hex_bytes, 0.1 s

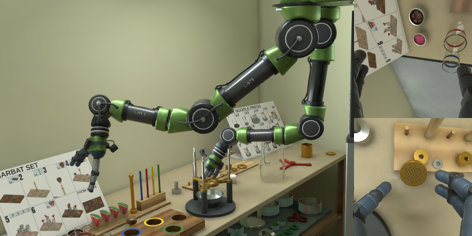R 103 686 1943, -27 87 42, 61 -18 77, 63, tips 0 -41 145, 12 40 147, -12 40 146. L -339 469 1437, -48 87 9, 49 35 -80, 126, tips 0 75 145, 12 -74 147, -12 -74 147. Base. Camera 744, -1 20 98, 100 5 0

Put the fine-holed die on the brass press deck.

8068088278008008007F5800800800800800800800800800800800800800800800000800800800800800800800800800800800800
